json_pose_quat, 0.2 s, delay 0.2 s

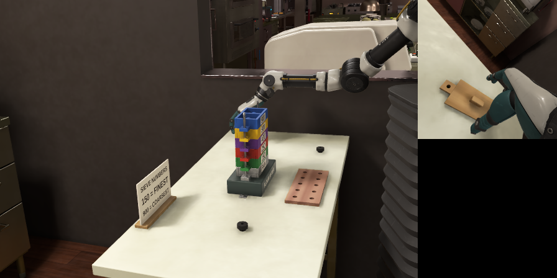R 542 -527 827, 0 0 -100, 100 -6 0, 96, tips 15 -12 123, 24 104 125, 6 106 125, -10 40 66, -21 39 60. Base. Camera 689 1279 1375, 1 -95 -31, -100 1 -5
{"arm": {"position": [0.542, -0.527, 0.827], "rotation": [0.000, 0.729, 0.685, 0.000], "gripper": 0.096, "thumb": [0.015, -0.012, 0.123], "index": [0.024, 0.104, 0.125], "middle": [0.006, 0.106, 0.125], "ring": [-0.010, 0.040, 0.066], "little": [-0.021, 0.039, 0.060]}, "base": [0.000, 0.000, 0.000]}

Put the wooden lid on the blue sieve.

{"arm": {"position": [0.541, -0.527, 0.807], "gripper": 0.063, "thumb": [0.015, 0.011, 0.124], "index": [0.024, 0.083, 0.126], "middle": [0.006, 0.085, 0.125], "little": [-0.021, 0.039, 0.059]}}
